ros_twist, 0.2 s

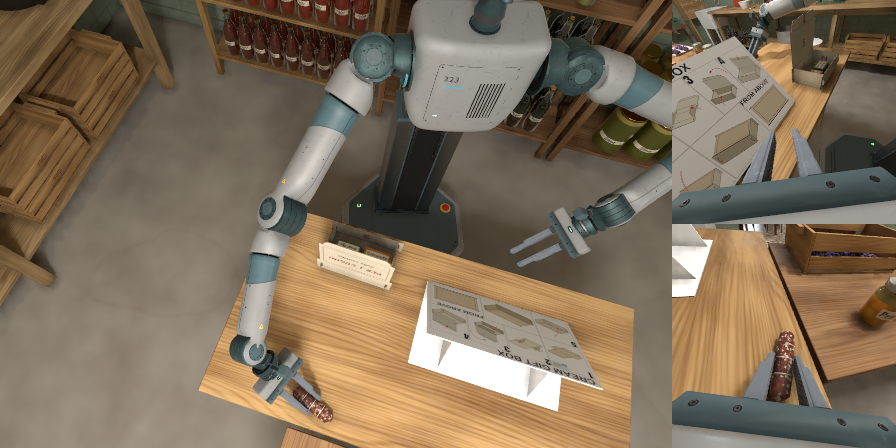R 805 -367 20, 41 57 -71, 81 -58 0, 34. L 418 203 145, 26 -72 -64, -94 -34 0, 30. Base. Camera 873 -321 1305, -42 1 -91, -2 100 2

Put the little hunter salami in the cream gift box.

right_twist: {linear: {x: -0.018, y: -0.022, z: 0.165}, angular: {x: 0.00, y: 0.00, z: 0.00}}
right_gripper: {position: 0.026}
left_twist: {linear: {x: 0.002, y: 0.001, z: -0.001}, angular: {x: 0.00, y: 0.00, z: 0.00}}
left_gripper: {position: 0.030}
cmd_vel: {linear: {x: 0.000, y: 0.000}, angular: {z: 0.00}}
